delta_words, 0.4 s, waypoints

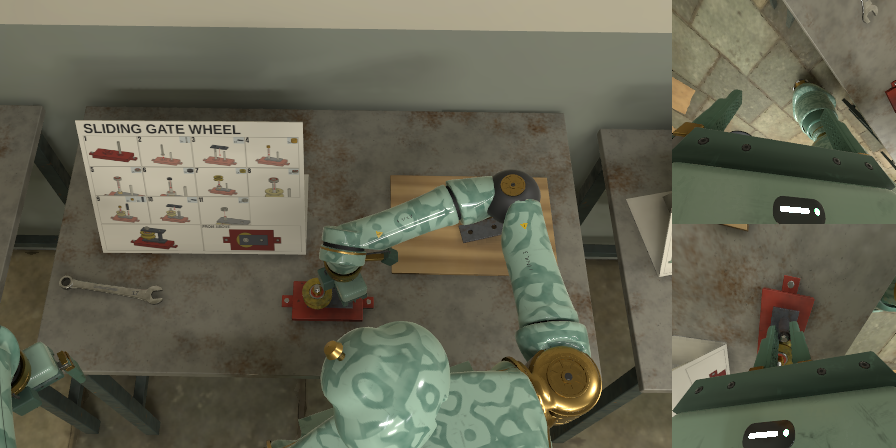R 10 1318 509, 0 100 0, 39 0 -92, 17. L -441 1080 251, 0 100 0, 84 0 54, 110. Base. Camera 2222, 0 90 44, 100 0 0

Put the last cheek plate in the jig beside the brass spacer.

R up 3 tipaway 0 open 9 L right 0 B500500500
